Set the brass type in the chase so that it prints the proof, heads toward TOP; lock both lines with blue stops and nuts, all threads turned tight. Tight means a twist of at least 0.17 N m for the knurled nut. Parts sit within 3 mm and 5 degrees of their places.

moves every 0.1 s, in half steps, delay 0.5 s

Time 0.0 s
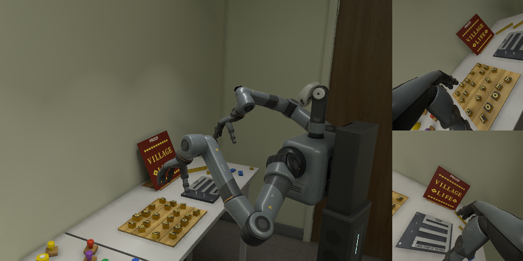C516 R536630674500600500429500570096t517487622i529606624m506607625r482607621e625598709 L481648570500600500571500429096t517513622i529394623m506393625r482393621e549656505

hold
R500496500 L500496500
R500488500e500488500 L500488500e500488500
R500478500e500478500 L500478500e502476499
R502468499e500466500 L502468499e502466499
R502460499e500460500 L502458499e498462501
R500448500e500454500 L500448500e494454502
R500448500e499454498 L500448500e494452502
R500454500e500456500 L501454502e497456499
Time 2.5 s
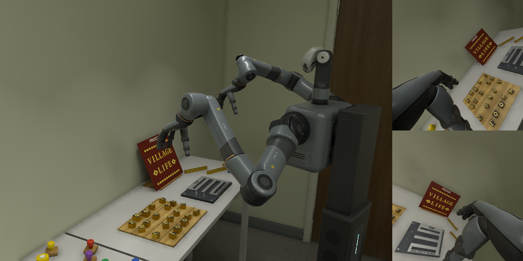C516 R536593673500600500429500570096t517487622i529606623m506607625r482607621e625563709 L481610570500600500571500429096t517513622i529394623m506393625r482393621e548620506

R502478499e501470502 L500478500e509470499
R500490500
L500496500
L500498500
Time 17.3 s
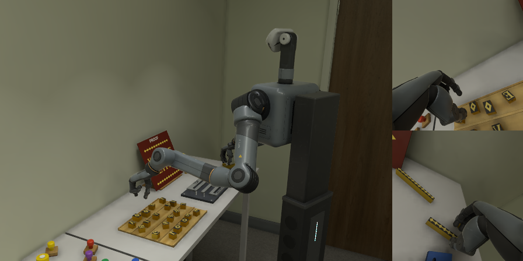C516 R548695764498600501443498582024t517527623i525567624m506567624r487540567e647624717 L441674601498600501597503477017t517477624i526431625m506456575r487460567e543631548

Rt500502500i500498500m500498500
Rt500504500i500496500m500496500
hold
Rt500503500i500496500m500496500
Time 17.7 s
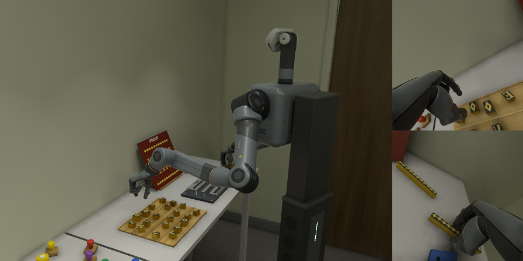C516 R548700764498600501443498582024t517527623i525567624m506567624r487540567e645626716 L441674601498600501597503477017t517477624i526431625m506456575r487460567e543631548

Rt500503500i500496500m500496500
Ri500496500m500496500
Rt500503500i500496500m500496500
Rt500503500i500496500m500496500
Rt500499500i500495500m500501500
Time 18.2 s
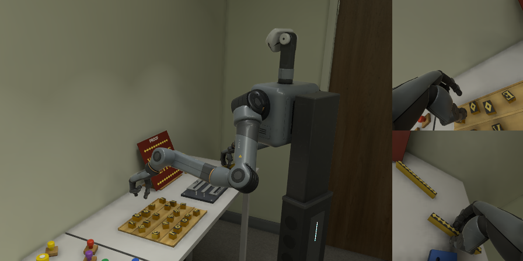C516 R548700764498600501443498582017t517530623i525564624m506563624r487540567e645626716 L441674601498600501597503477017t517477624i526431625m506456575r487460567e543631548

Rt500501500i500499500m500499500
Rt501508498i500497499m500496498r500501498
Rt501516495i500494497m500493497r500500497
Rt502517494i499493497m500492496
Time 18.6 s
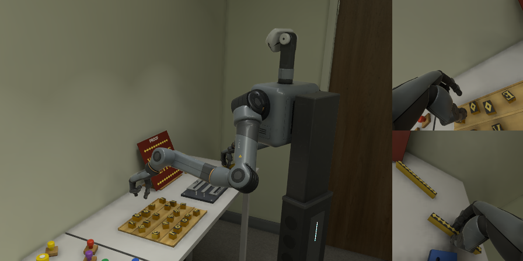C516 R548700764498600501443498582010t517533623i525560625m506559625r487540567e645626716 L441674601498600501597503477017t517477624i526431625m506456575r487460567e543631548

Ri499492497r500500497
Rm500492497r500500497
Rr500500497
Rr500500497
hold
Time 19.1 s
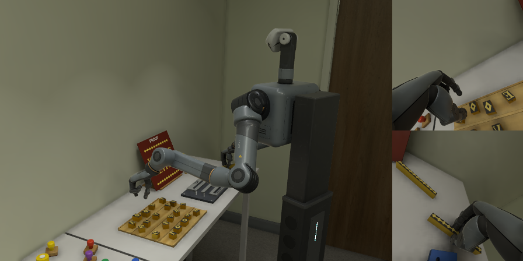C516 R548700764498600501443498582008t517534623i524558625m506558624r487541565e645626716 L441674601498600501597503477017t517477624i526431625m506456575r487460567e543631548

Rr500501497
R500492500
R500480500
R500458497500498500500r500501498
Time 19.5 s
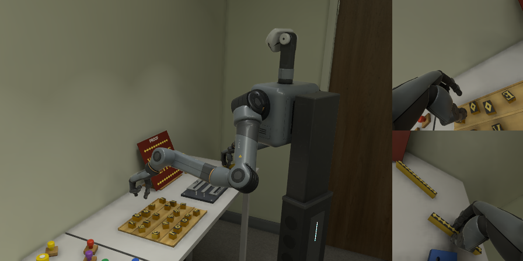C516 R548700764498600501443498582007t517534623i524558624m506558624r487540562e645626716 L441674601498600501597503477017t517477624i526431625m506456575r487460567e543631548

R498432490500494497500
R493428468500490494500
R484444435498484493500e511482515
R479470407496482492500e502494507
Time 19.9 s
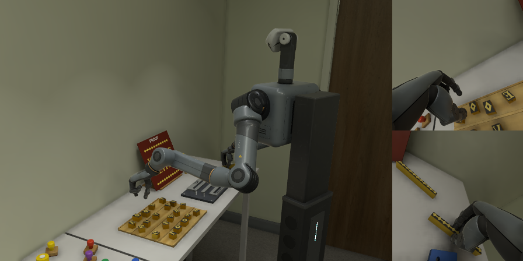C516 R548700764498600501443498582007t517534623i524558624m506558624r487541558e645626716 L441674601498600501597503477017t517477624i526431625m506456575r487460567e543631548

R477486397496482492500e493506496
R477496394496482492500e486514491
R477498394496482492500e482516490
R478500395496482492500e476518491 L501500498
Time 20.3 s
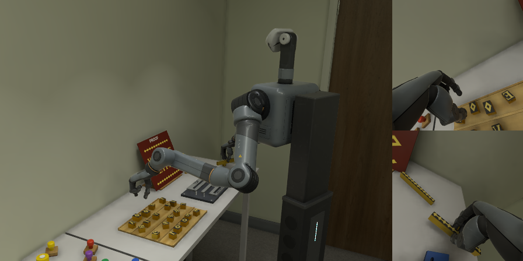C516 R547688761500600501439499580007t517534623i524558624m506558625r487542557e648622718 L441674602498600501597503477017t517477624i526431625m506456575r487460567e543631548

R477498394496482492500e471518488
R477498394498482490500e468520486
R477498394499482492500e463522485
R477498394499482492500e460522482
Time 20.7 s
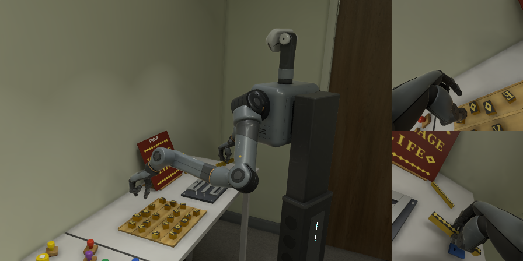C516 R543684740506600499429505571007t517535623i524558624m506558625r487542556e648623718 L441674601498600501597503477017t517477624i526431625m506456575r487460567e542631548

R477498394496482492500e454520480
R478502398498482493500e453520479
R480508405499484492500e454520477
R485516427500488494500
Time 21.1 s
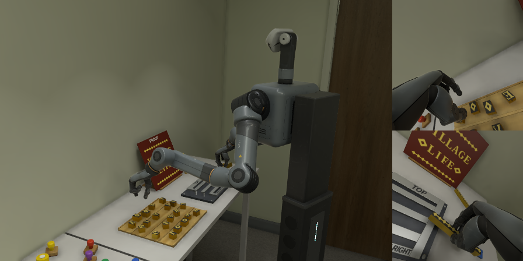C516 R538685717512599499421511560007t517535623i525558624m506558625r487542556e642627715 L441674601498600501597503477017t517477624i526431625m506456575r487460567e543631548

R492522457500492497500
R499520483500496497500
R500510494
hold
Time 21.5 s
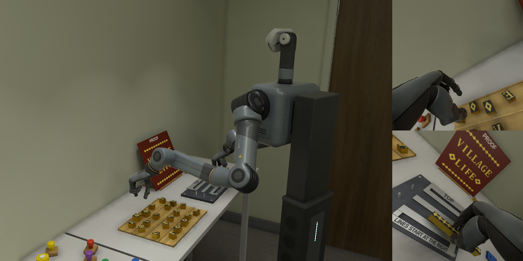C516 R534685695518598500414516549007t517535623i525558624m506558625r487542556e632631711 L441675601498600501597502477017t517477624i526431625m506456575r487460567e543631548

hold
R500496500
hold
Rt501515495m500492496r500501500
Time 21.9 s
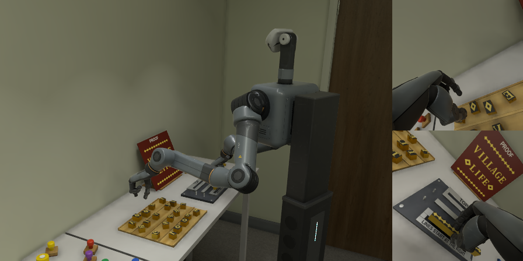C516 R532690684522598501412519543007t517535623i525558624m506558625r487542556e627634707 L441675601498600501597502477017t517477624i526431625m506456575r487460567e543631548

R502502501502498504500
R503508500505496507500
R504510498505494507500
R503510497503496505500
R500508500
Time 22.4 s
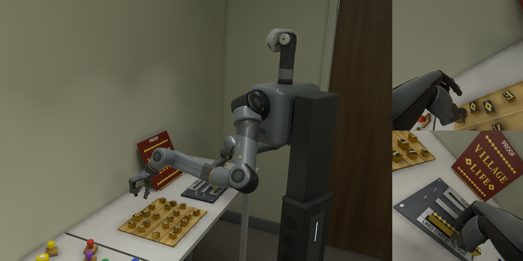C516 R532690684522598501412519543007t517535623i525558624m506558625r487542556e627634707 L441675601498600501597502477017t517477624i526431625m506456575r487460567e543631548

R496506502
R493502502502500504500
R497502497507500511500
R505502494510498519500
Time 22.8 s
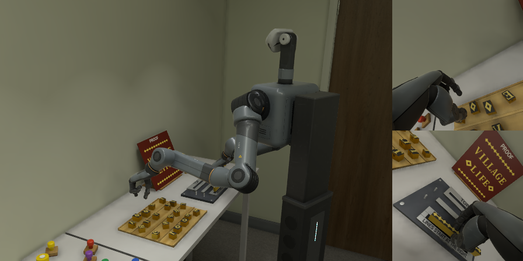C516 R532692684518598504410515541007t517534623i525558624m506558624r486543556e629634707 L441674601498600501597502477017t517477624i526431625m506456575r487460567e543631548

R511504491512496523500
R509504489509498521500
R505504488504498514500
R499504492498498509500
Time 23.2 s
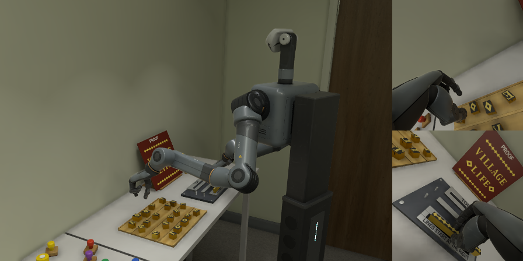C516 R531693684516599505410513541007t517534623i524558624m506558624r486543556e629635707 L441675601498600501597502477017t517477624i526431625m506456575r487460567e543631548

R498504496496500505500
R501504496492500504500
R500506497491500505500 L500500497
R501506498489500507500
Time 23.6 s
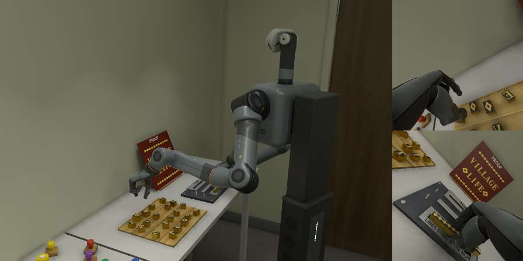C516 R532694683502599513409496540007t517534623i524558624m506558624r486543556e635635705 L441674601498600501597503477017t517477624i526431625m506456575r487460567e543631548

R502504501491498505500
hold
R501504498497500500500
hold
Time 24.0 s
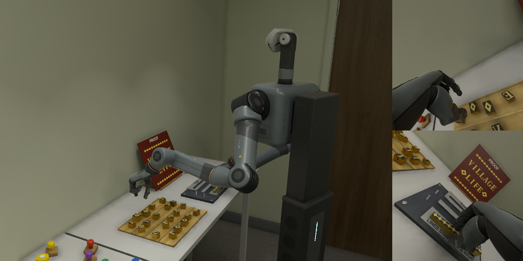C516 R532696682497599510409493540007t517534623i524558624m506558624r486543556e637635705 L441674602498600501597503477017t517477624i526431625m506456575r487460567e543631548

hold
R500498500
hold
hold
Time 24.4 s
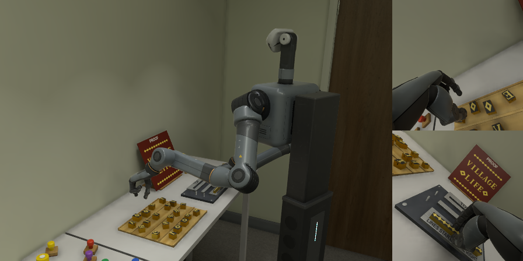C516 R532696683493600505409492540007t517534623i524558625m506558624r486543556e640635706 L441674601498600501597503477017t517477624i526431625m506456575r487460567e543631548

hold
hold
hold
hold
hold
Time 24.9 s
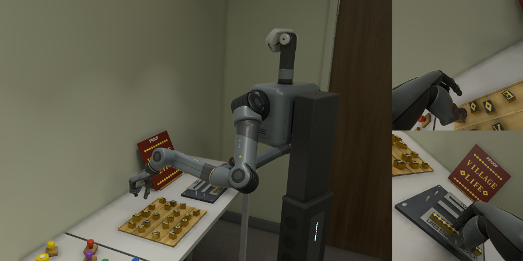C516 R532696683493600504409492540007t517534623i524558625m506558624r486543556e640635706 L441674601498600501597503477017t517477624i526431625m506456575r487460567e543631548

R500500500t502513496i499493497m500493497
Rt501505499i500497499m500497499
Rt500499500i500501500m500501500
Rt500499500i500501500m500501500
Rt500498500i500502500m500502500
Rt500498500i500502500m500502500
Rt500498500
hold
Rt500498500
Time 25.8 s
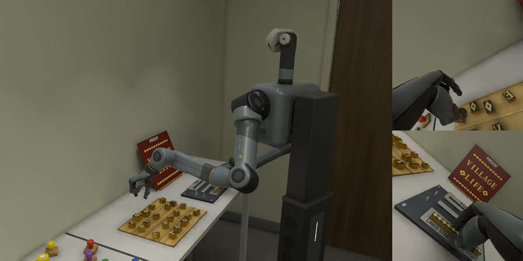C516 R532696683493600504409492540009t517533623i525559625m506559625r486543556e640635706 L441674601498600501597503477017t517477624i526431625m506456575r487460567e543631548

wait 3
R501486498
R503468500
R508444512t500501500i500501500m500502500r500499504
R520428530500502497500r500499505
R539440553r500499505e542460540
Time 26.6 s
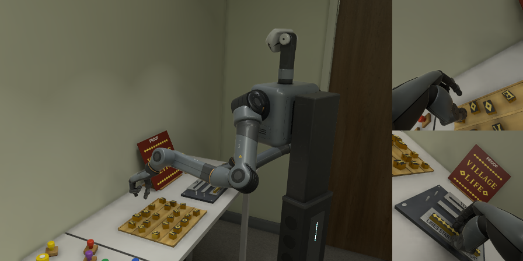C516 R532696683493600504409492540014t517531623i525561625m506561625r486543556e640635706 L441674601498600501597503477017t517477624i526431625m506456575r487460567e543631548

R556466576t500500501i500501500r500499505e564446546
R566484587498500499500r500499505e574438539
R569488589497502497500r500499504e574434530
R567490588e570428525
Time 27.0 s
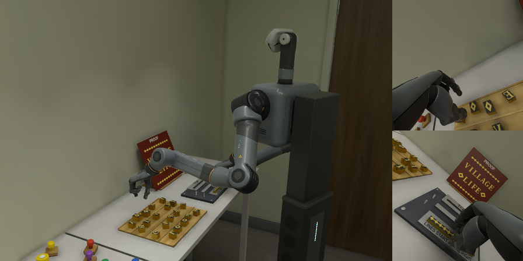C516 R533690683493600504409492540015t517530623i525562625m506561625r486543557e641633707 L441675601498600501597502477017t517477624i526431625m506456575r487460567e543631548

R567492588e564424520
R566492589498502499500r500500501e560420516
R566492589e552420512
R567490588500502497500
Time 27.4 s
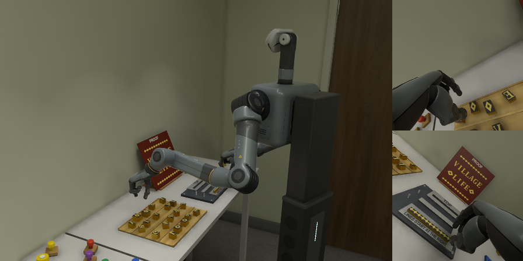C516 R544681698495600503409494541016t517531624i525563625m506563625r487541564e654623716 L441675601498600501597502477017t517477624i526431625m506456575r487460567e543631548

R567490588
R566490589498502499500
R567492588
R563492584
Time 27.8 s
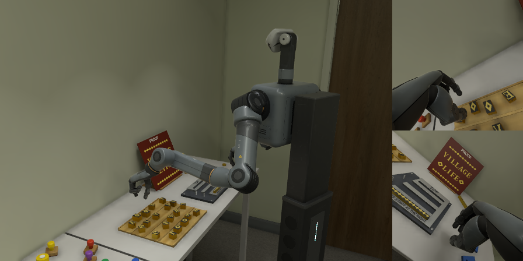C516 R558679717496600502409495542016t517531624i525563625m506563625r487540566e668606720 L441674601498600501597503477017t517477624i526431625m506456575r487460567e543631548

R558492577500502497500
R545492559
R529496537
R513498516
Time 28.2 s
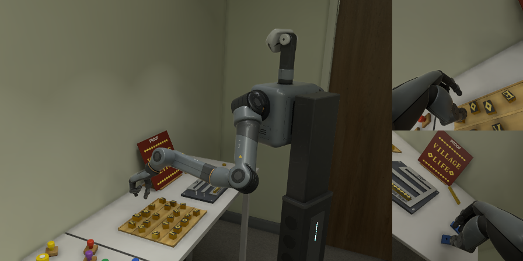C516 R573676736497600501410496543016t517531624i525563625m506563625r487541567e677590721 L441674601498600501597503477017t517477624i526431625m506456575r487460567e543631548

hold
hold
R500502500
L500500500499498502500
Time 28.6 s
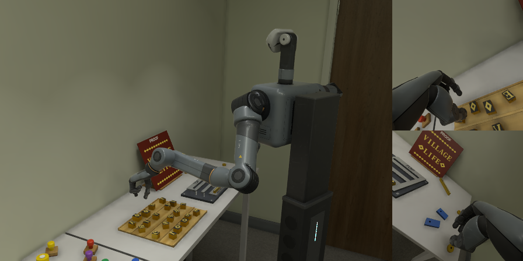C516 R585675752498600501410497544016t517531624i525563625m506563625r487541567e680578721 L441674601498600501597503477017t517477624i526431625m506456575r487460567e543631548

L499502502500490500500
L499506502500478500500
L497510503500462500500
L496514505500446500500
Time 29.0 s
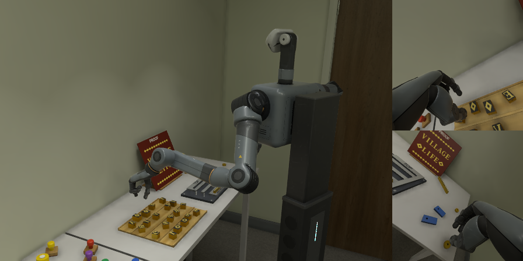C516 R586674754498600501410498544016t517531624i525563625m506563625r487541567e680577721 L441674601498600501597503477017t517477624i526431625m506456575r487460567e543631548

L496516505500438500500
L496516505500436500500
L495516503500434500500
L495518503498434499500e470518561
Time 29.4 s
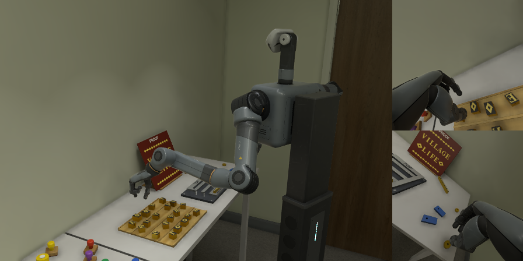C516 R586675754498600501410498544016t517531624i525563625m506563625r487541567e680577721 L441675601497600501599503489017t517477624i526431625m506456575r487460567e543633551

L496518505498434499500e459508546
L495518503498434499500e459508555
L495516503498434499500e457506555
L496516505498434499500e453500550
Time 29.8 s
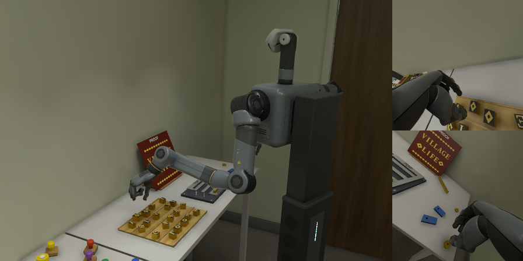C516 R586675754498600501410498544016t517531624i525563625m506563625r487541567e680577721 L440678602497600501594503534017t517477624i526431625m506456575r487460567e544641566

L496514505497438500500e456498552
L497516503500444500500e464496556
L499516502500460500500
L500514500500478500500
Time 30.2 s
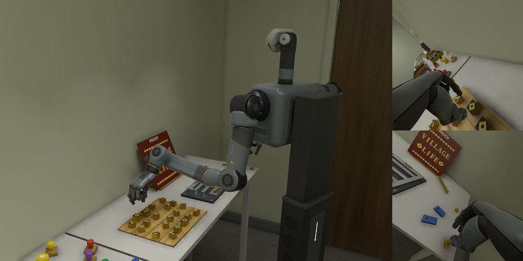C516 R586675754498600501410498544016t517531624i525563625m506563625r487541567e680577721 L439682603498600499567502575017t517477624i526431625m506456575r487460567e537644578

L500508500500490500500
hold
hold
hold
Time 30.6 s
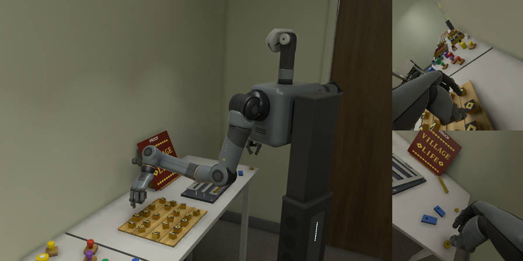C516 R586675754498600501410498544016t517531624i525563625m506563625r487541567e680577721 L438686603498600498529503596017t517477624i526431625m506456575r487460567e528644590

L498516496498502499500
L498534493
L498542493499502502500
L498542496499504502500
L498534499
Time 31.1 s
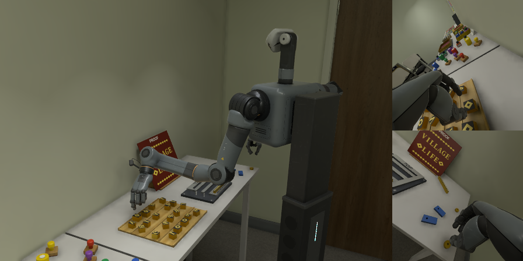C516 R586675754498600501410498544016t517531624i525563625m506563625r487541567e680577721 L438687603498600497522503598017t517477624i526431625m506456575r487460567e526644593

L500522500
L500510500
L500504500
hold
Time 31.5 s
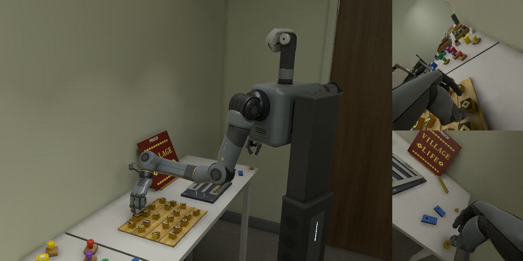C516 R586675754498600501410498544016t517531624i525563625m506563625r487541567e680577721 L437693602498600496523504597017t517477624i526431625m506456575r487460567e526644593

Lt500495500i500503500
Lt500493500i500505500
hold
Lt500499499i500505500
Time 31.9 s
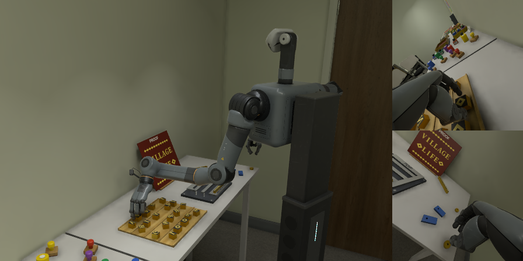C516 R586675754498600501410498544016t517531624i525563625m506563625r487541567e680577721 L437698602498600496524504597017t517477624i526431625m506456575r487460567e527644593

Lt500496499m500500499r500500499
Lt501492498i500507498m500500497r500500497
Lt501487497i499509497
Lm500500497r500500497
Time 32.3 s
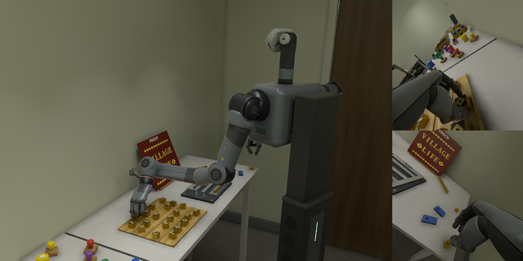C516 R586675754498600501410498544016t517531624i525563625m506563625r487541567e680577721 L437698602498600496524504597012t517473624i525434625m506456575r487460567e526644593

Lt502487497i499511497m500500497r500500497
Lm500500497r500500497
Lm500500497r500500497
L500498500
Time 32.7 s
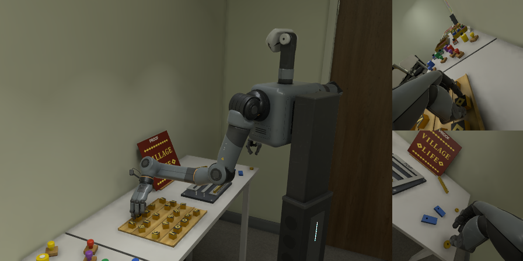C516 R586675754498600501410498544016t517531624i525563625m506563625r487541567e680577721 L437698602498600496524504597011t516473624i525436625m506456574r487460565e526644593

L500486500m500500497r500500497
L502470501
L509446508500508500500
L522434521501516498500t503488497i499511496m500500497r500499498
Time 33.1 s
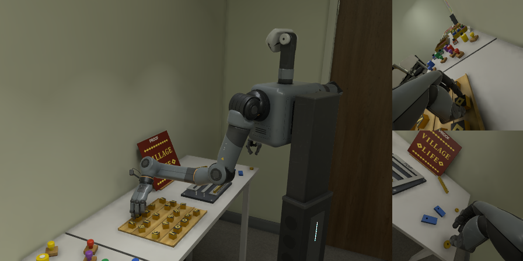C516 R586675754498600501410498544016t517531624i525563625m506563625r487541567e680577721 L437698602498600496524504597010t516472624i525435625m506456570r487460562e526644593

L545448546501526498500e536508486
L564472567501532498500e548510486
L573488577501534498500t504488497m500499498r500499499e555510491
L575496579501534498500e552506494
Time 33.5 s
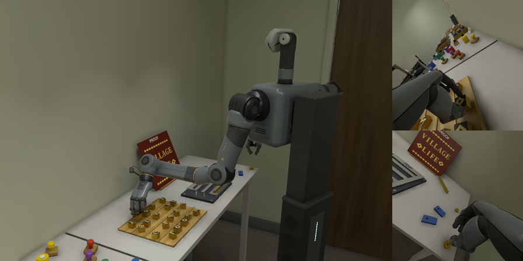C516 R586675754498600501410498544016t517531624i525563625m506563625r487541567e680577721 L437694602498600496525504597009t516471624i525435625m506456567r487460559e527644593

L575500579503534497500e549504494
L575502579503534497500e544502495
L575502579503534497500e537500497
L575500579503534497500e533500499
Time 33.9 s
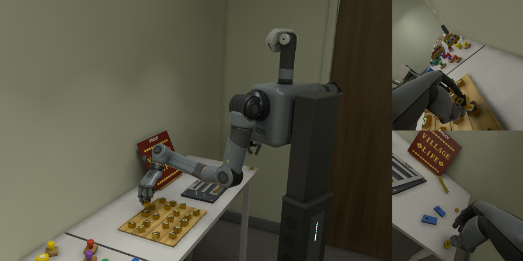C516 R586675754498600501410498544016t517531624i525563625m506563625r487541567e680577721 L448685614498600498544503590010t516471624i525435625m506456564r487459557e534645590

L577500580501534496500e528500500
L574498580500534497500e522500502
L575500579501534498500e519498505
L575500579503534497500e516498509
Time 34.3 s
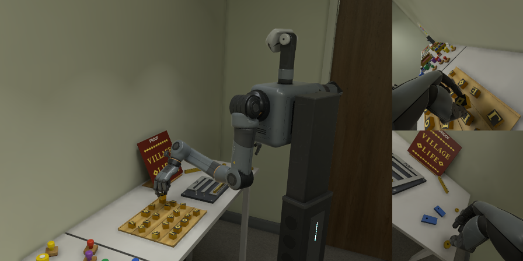C516 R586675754498600501410498544016t517531624i525563625m506563625r487541567e680577721 L465685631499600499565501576010t517472624i525435625m506455563r486458557e545647589

L574500580501534496500e511500512
L574500580501534496500e507500516
L575500579501534496500e507500519
L575500579501534496500e506500524
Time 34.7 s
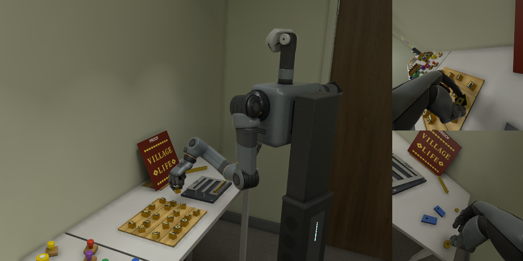C516 R586675754498600501410498544016t517531624i525563625m506563625r487541567e680577721 L481685648501600499583500556010t517472624i525435625m506455563r486458557e551646589

L574498580500534497500e487502525
L575498581500534497500e473502527
L574500580501534496500e476500532
L572500579501534496500e471498538
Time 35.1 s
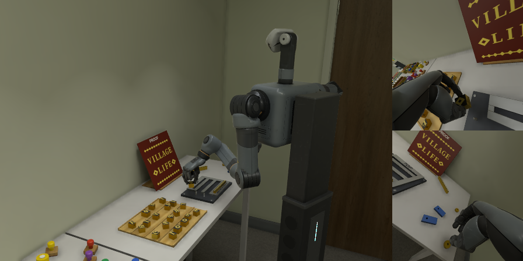C516 R586675754498600501410498544016t517531624i525563625m506563625r487541567e680577721 L498685666503600499594497534010t517472624i525435625m506455563r486458557e554646591

L570504575500534497500e475496542
L564512567500530497500e477496540
L544520544500520497500e473496527
L520524522501512498500e480498512
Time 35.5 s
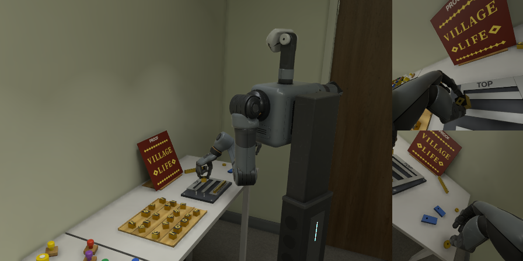C516 R586675754498600501410498544016t517531624i525563625m506563625r487541567e680577721 L514685683505600497600496509010t517472624i525435625m506455563r486458557e551646597

L505518507e492500501
hold
hold
hold
